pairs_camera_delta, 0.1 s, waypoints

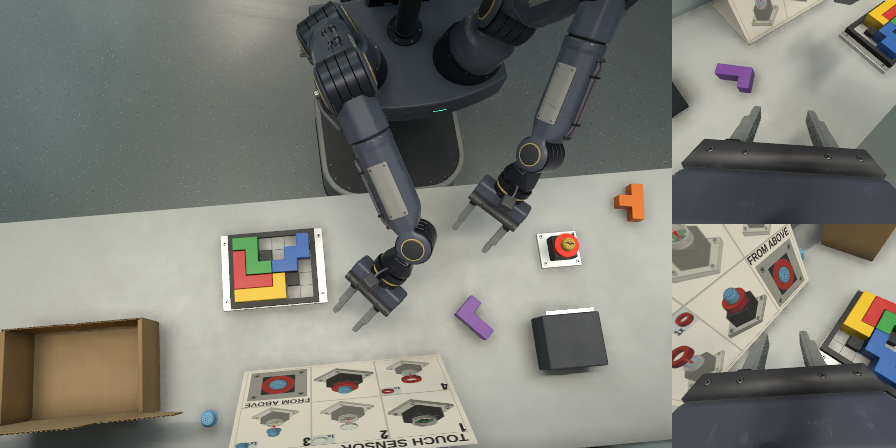R 26 184 1186, -54 69 49, -71 -68 17, 43. L 284 24 1229, -43 69 59, -77 -62 16, 65. Base. Camera 1309, 0 -24 -97

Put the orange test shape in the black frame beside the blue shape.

R: position x=+3 y=-1 z=-1 rotation rx=-0.1 ry=-0.2 rz=-0.6 | L: position x=+3 y=-2 z=+0 rotation rx=-0.1 ry=-0.2 rz=+0.0 | base forward=-35 left=+90 turn_left=+6.7
